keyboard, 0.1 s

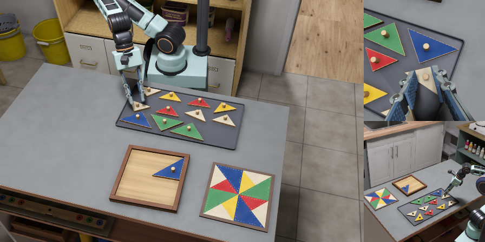R -181 1014 1009, 15 90 -41, -93 0 -35, 30. Camera 1074, -1 75 66, 100 1 0

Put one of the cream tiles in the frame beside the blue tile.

> f6
